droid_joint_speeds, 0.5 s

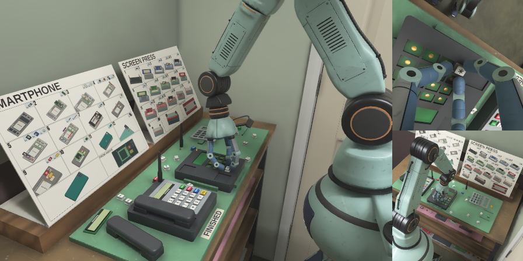R joints 10 22 123 13 44 -108, 315 -22 57, -26 18 -95, 6 98 17, 18, tips 0 -17 146, 17 8 147, -13 10 145. Torso joints 282. Base. Camera 159 755 526, 29 -86 -41, -95 -32 2

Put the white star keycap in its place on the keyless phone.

[0.02, -0.05, 0.01, -0.01, 0.04, 0.01, 0.84, 0.000, 0.000, 0.000, 0.000, 0.000, 0.000, 0.001, 0.002, 0.000, 0.000, 0.000, 0.000, 0.000]
